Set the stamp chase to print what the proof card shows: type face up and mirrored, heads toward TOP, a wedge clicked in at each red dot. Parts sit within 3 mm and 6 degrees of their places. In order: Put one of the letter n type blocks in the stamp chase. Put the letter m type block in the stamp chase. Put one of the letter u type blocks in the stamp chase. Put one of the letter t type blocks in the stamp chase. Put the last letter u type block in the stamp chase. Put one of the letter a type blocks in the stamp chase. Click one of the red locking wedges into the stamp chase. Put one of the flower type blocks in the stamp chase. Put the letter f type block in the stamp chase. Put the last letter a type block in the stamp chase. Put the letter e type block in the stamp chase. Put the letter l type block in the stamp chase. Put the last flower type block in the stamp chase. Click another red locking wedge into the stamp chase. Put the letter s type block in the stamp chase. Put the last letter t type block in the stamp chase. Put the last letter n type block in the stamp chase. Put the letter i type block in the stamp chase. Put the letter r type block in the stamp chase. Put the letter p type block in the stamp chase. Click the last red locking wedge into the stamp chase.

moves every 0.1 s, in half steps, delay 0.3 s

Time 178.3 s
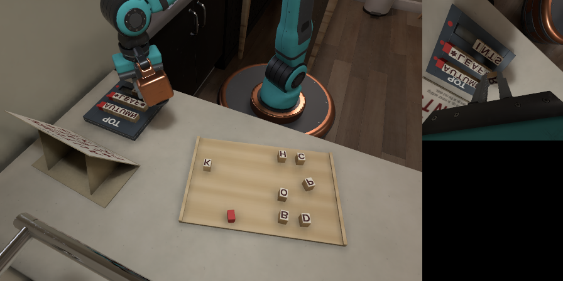C552 R456626397500600500583500556021

R460510540502448500500
R483506519
R496502508500490502500
hold
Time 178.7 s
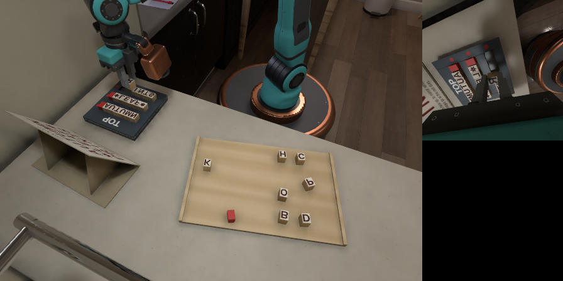C552 R444628409501600500544500590021

hold
hold
hold
hold
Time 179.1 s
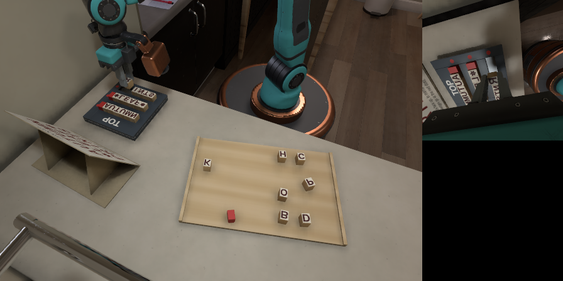C552 R443629409500600500542500591021

R502502502
R502510502
R502518502
R502524502
R502524502
R502520502
R504516500
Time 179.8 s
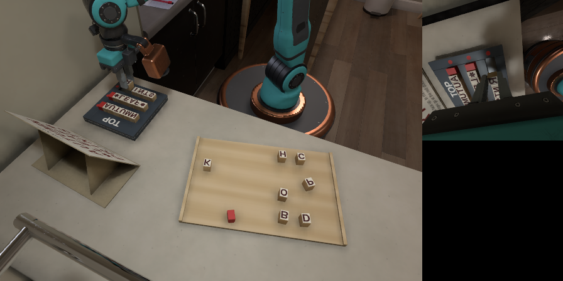C552 R443632409500600500542500591021

R506514500
R508508498
R508502498
R506498498
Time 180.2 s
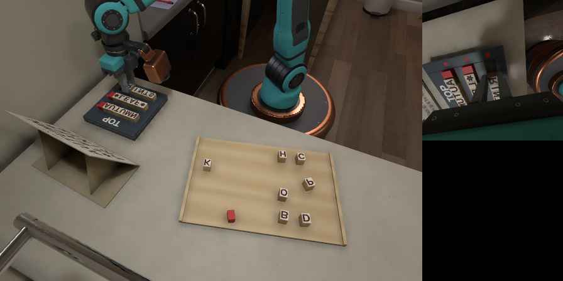C552 R443635409500600500542500591021

hold
hold
R502498502500500500515
R502498502500500500509
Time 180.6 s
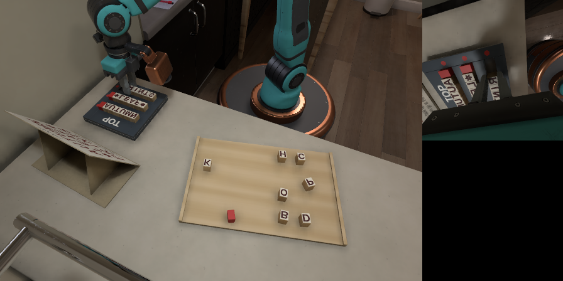C552 R444636409500600500542500591021

hold
hold
R502496500
R502488500
R502480500
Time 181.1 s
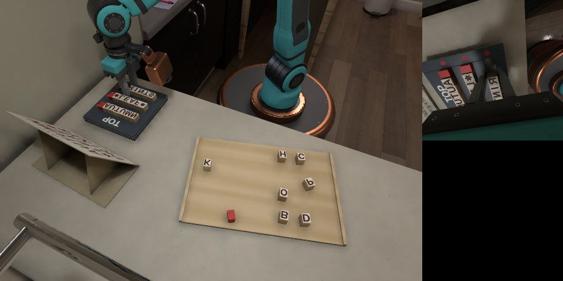C552 R444636409500600500542500591030

R506466500
R512458497500498500500
R533456482500494500500
R558460465500490500500
